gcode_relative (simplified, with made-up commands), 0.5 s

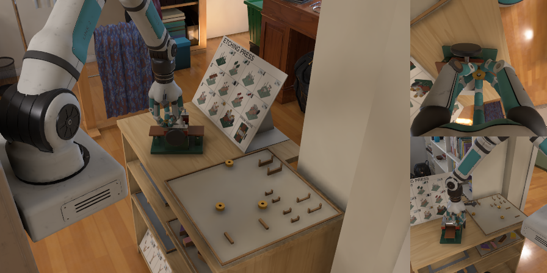R 526 283 126, 0 0 -100, 0 100 0, 20, tips 0 -18 146, 18 -6 147, 11 15 147, -10 15 147, -18 -5 147. Base. Camera -127 -704 842, 53 64 -55, 77 -64 -1

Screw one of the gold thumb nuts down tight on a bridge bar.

G91 G1 X0.0 Y0.0 Z0.0 A-0.2 B0.0 C-55.6 S5.3
M100 (thumb) 0.0 -1.3 0.4
M100 (middle) 0.1 1.0 1.0
M100 (little) -0.1 -1.1 0.2
